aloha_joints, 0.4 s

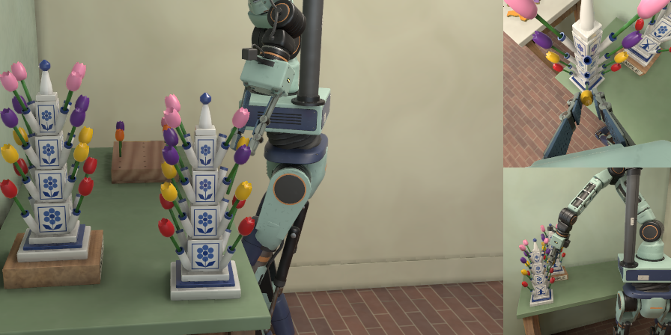R joints -60 31 51 115 -71 44 79, 6 540 282, 22 42 -88, 96 -24 12, 25. Torso joints 425. Base. Camera -264 1878 643, 18 -94 -29, -98 -19 3
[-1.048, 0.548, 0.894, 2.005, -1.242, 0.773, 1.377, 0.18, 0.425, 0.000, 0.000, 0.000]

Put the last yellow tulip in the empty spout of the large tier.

[-1.080, 0.599, 0.846, 1.988, -1.308, 0.759, 1.418, 0.00, 0.425, 0.000, 0.000, 0.000]
